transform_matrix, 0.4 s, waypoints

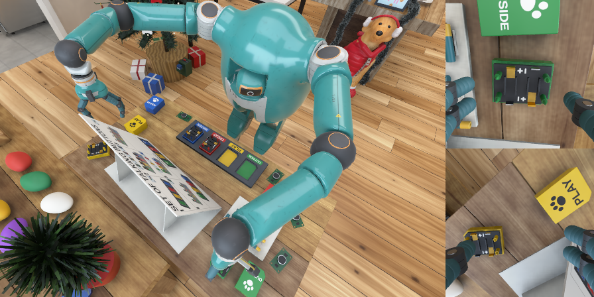R 547 -332 134, 0 1 -100, -81 59 0, 89, tips 0 -54 145, 12 53 147, -12 53 147. L 648 286 57, -1 0 -100, 100 -4 -1, 90, tips 0 54 146, 12 -53 147, -12 -53 147. Base. Camera 741 319 711, -48 -32 -82, -60 80 4
right matrix: -0.590 -0.807 0.004 0.547 -0.807 0.590 0.009 -0.332 -0.010 0.002 -1.000 0.134; gripper: 0.089; thumb: 0.000 -0.054 0.145; index: 0.012 0.053 0.147; middle: -0.012 0.053 0.147
left matrix: 0.039 0.999 -0.005 0.648 0.999 -0.039 -0.004 0.286 -0.004 -0.005 -1.000 0.057; gripper: 0.090; thumb: 0.000 0.054 0.146; index: 0.012 -0.053 0.147; middle: -0.012 -0.053 0.147
base: 0.000 0.000 0.000

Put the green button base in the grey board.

right matrix: -0.592 -0.806 0.006 0.546 -0.806 0.592 0.006 -0.331 -0.008 -0.002 -1.000 0.133; gripper: 0.090; thumb: 0.000 -0.053 0.145; index: 0.012 0.052 0.147; middle: -0.012 0.052 0.147
left matrix: 0.043 0.999 -0.005 0.651 0.999 -0.043 -0.004 0.285 -0.004 -0.004 -1.000 0.043; middle: -0.012 -0.053 0.146
